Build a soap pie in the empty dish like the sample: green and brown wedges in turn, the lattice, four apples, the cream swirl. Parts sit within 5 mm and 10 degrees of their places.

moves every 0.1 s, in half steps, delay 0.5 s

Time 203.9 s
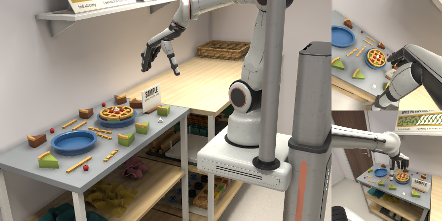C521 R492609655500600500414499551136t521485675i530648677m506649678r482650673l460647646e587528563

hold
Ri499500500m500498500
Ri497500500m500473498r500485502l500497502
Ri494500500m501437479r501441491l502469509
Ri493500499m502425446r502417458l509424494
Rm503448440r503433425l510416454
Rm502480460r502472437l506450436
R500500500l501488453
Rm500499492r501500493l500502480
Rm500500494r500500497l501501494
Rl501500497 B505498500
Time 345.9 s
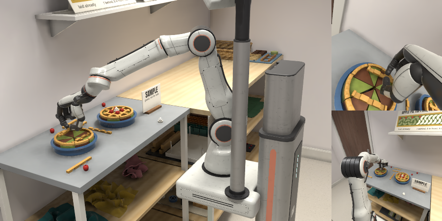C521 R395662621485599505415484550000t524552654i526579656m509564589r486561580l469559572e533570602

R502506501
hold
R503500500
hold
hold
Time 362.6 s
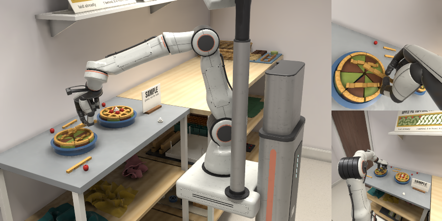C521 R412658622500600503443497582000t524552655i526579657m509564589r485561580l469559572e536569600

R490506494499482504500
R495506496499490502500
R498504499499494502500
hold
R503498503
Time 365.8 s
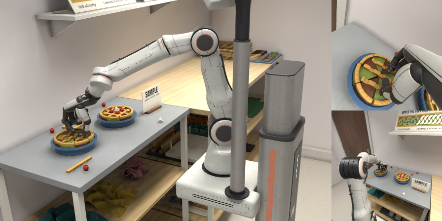C521 R403665617494600499415495553004t524548655i525585657m509561597r486558586l469557578e536569601

Rr500500503l500500502
Rr500499502l501500502
R502496501r500499502
R502486501l501499501
R504472498l500499501
R508462484501500498500
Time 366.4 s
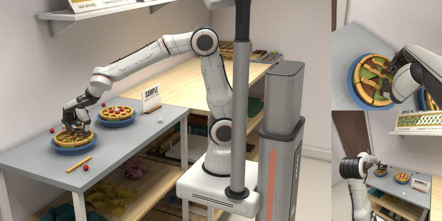C521 R403665617494600499415495553005t524548655i525586657m509561604r486558591l469556582e536569601

R514462465504500495500
R520480439506500492500
R527498418508498491500
R531508406509498489500
R531510404509498489500
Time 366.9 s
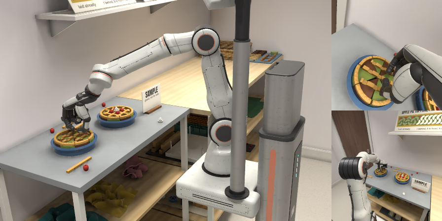C521 R404662616494600499415495553005t524548655i525586657m509561605r486557594l469555584e537569601

R529520407509498489500
R528530417508498491500
R524536431506498492500
R521534447504498493500
R515526463502500494500
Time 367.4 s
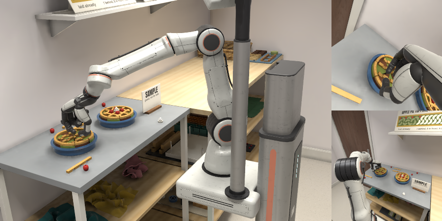C521 R410659597500600506415497552005t524548655i525586657m509561605r486557594l469555584e539569598

R509516476501500496500
R505508488
hold
hold
hold
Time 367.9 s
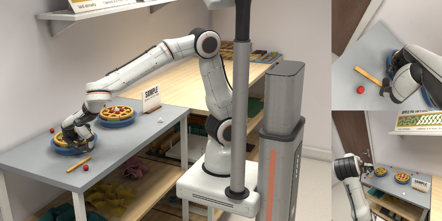C521 R416667578507599513414499551005t524548655i525586657m509561605r486557594l469555584e535570593

R500508500t500498500i500502500
R501520498500498500500
R501528498t500498500
R501528498
R503526500
R503522500
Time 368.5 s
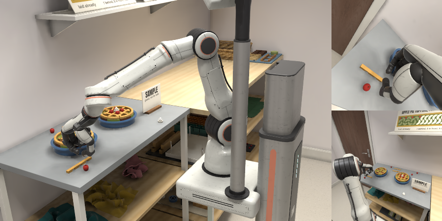C521 R417669576508599514414500551005t524548655i525586657m509561605r486557594l469555584e533570592

R502516501
R502512501
hold
hold
R504498501t500504500i500498501
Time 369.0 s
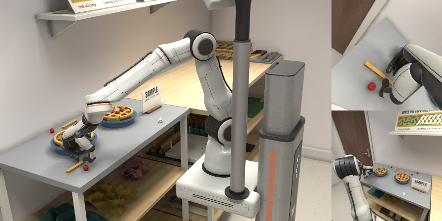C521 R417676575508599514414500550008t524546655i525588657m509562605r486557594l469555584e530571591

R503494503t500506500i500496501
Ri500495500
R502496501t500503500i500494500
Rt500502500i501494500
Rt500503500i501494500
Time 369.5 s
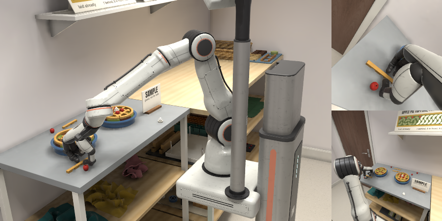C521 R416678575508599514414500550008t524546655i525587656m509562605r486557594l469555584e530571590

Rt500500499i500498498l501500500
Rt501503497i501496496m500500498r500500497l501500498
R502498501t501506496i501494496m500500495r500500496l501501496
R502486501r500500496
R500472503t501507497i501493497m500500495r500500496l501501496
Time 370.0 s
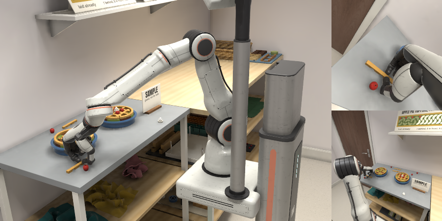C521 R417678575508599514414500550000t524552655i526581658m509562605r486557594l469555584e530571590

R498456506500494500500m500500496r500500496l501501497
R495450512500484500500m500500496r500501496l501501497
R491452521500476500500m500500496r500501496l500501497
R488458529499468502500m500500496r500501496l500501497
R486462533499464502500m500500496r500501496l500501497
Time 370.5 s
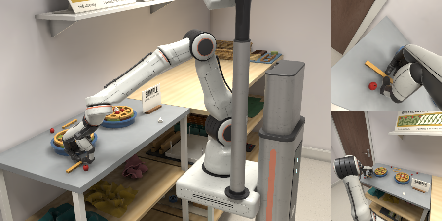C521 R417676575508599514414500550000t524552654i526580656m509562600r486557590l470556580e530571591

R486462533499462502500m500501496r500501497l500501497
R486470533499462502500r499501497
R487480534497464503500m500502498r499502498
R487488534497464503500
R486494535499464502500
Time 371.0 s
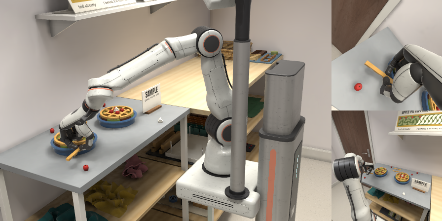C521 R414664580505599515405500531000t524552654i526579656m509562593r486558583l470558575e537569595

R485496534499464502500
R486496533497464503500
R487496534497464503500
R487496534497466503500
R486496535499464502500
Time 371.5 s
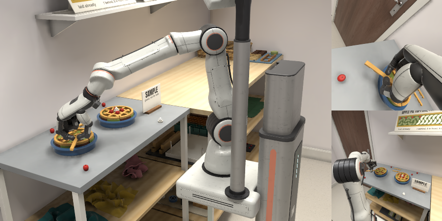C521 R410658589499599516400500496000t524552654i526579656m509564589r486560580l469559572e542568599

R487496534497464500500
R486496533496464502500
R485496534496462502500
R485498534497462500500
R486498535497462500500
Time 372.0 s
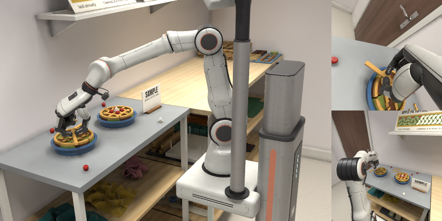C521 R405658598492599514407498463000t524552654i526579656m509564589r486560580l469559572e539569601

R487498534499464502500
R486498533499466502500
R488506527498470499500
R492514525498474499500
R495516519498482499500
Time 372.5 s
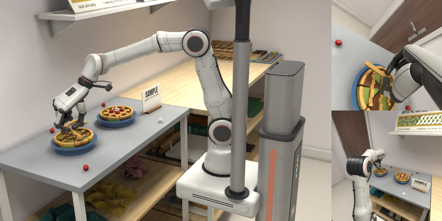C521 R400657606487599510426497433000t524552654i526579656m509564589r486560580l469559572e530571605

R497514513498488499500
R499508504500492500500
R502502501
hold
hold
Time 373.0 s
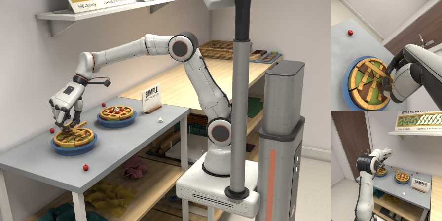C521 R396659614484599505449496414000t524552654i526579656m509564589r486560580l469559572e517576612

R505506507506502490500
R505514512510500482500
R504514508506500487500
R503510503502500494500
R503506500
R503506500
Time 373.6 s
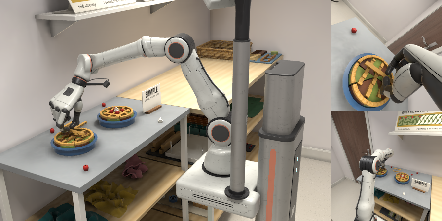C521 R396661615484599504453496412000t524552654i526579656m509564589r486560580l469559572e514578614

R503504500
R501502498
hold
R500502497
R500504497
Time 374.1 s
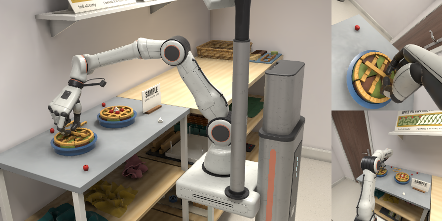C521 R397664616494599508452504412000t524552654i526579656m509564589r486560580l469559572e510581614

R500504497
R501502496
R501502496
R501504498
R503502503
